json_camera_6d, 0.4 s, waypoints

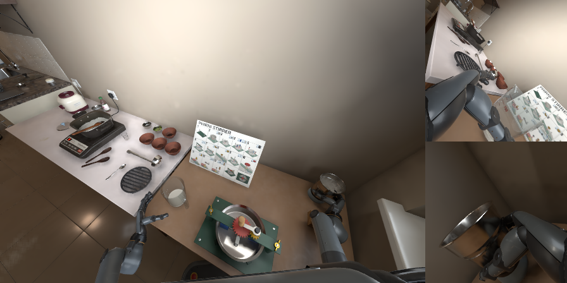R 601 264 761, -6 -49 87, 100 -4 5, 92, tips 17 -11 122, 29 102 125, 6 92 125, -17 94 121. L -265 304 691, 68 -50 54, 73 48 -49, 96, tips 17 26 116, 30 -119 116, 6 -120 117, -19 -119 114. Base. Head -4 46. Camera 804, 0 -70 -72
{"right": {"position": [0.601, 0.264, 0.761], "rotation": [-0.007, -0.871, -0.491, 0.998, -0.036, 0.049], "gripper": 0.092, "thumb": [0.017, -0.011, 0.122], "index": [0.029, 0.102, 0.125], "middle": [0.006, 0.092, 0.125], "ring": [-0.017, 0.094, 0.121]}, "left": {"position": [-0.265, 0.304, 0.691], "rotation": [0.013, -0.723, -0.690, 0.733, 0.476, -0.485], "gripper": 0.096, "thumb": [0.017, 0.026, 0.116], "index": [0.030, -0.119, 0.116], "middle": [0.006, -0.120, 0.117], "ring": [-0.019, -0.119, 0.114]}, "base": [0.000, 0.000, 0.000], "head": [-0.072, 0.802]}

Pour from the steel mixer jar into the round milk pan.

{"right": {"position": [0.603, 0.263, 0.760], "rotation": [-0.009, -0.871, -0.491, 0.998, -0.037, 0.046], "gripper": 0.075, "thumb": [0.017, 0.006, 0.124], "index": [0.028, 0.088, 0.128], "middle": [0.006, 0.083, 0.124], "ring": [-0.017, 0.095, 0.121]}, "left": {"position": [-0.265, 0.304, 0.691], "rotation": [0.013, -0.724, -0.690, 0.733, 0.476, -0.485], "gripper": 0.096, "thumb": [0.017, 0.026, 0.116], "index": [0.031, -0.118, 0.117], "middle": [0.006, -0.120, 0.117], "ring": [-0.020, -0.119, 0.114]}, "base": [0.000, 0.000, -0.001], "head": [-0.073, 0.802]}
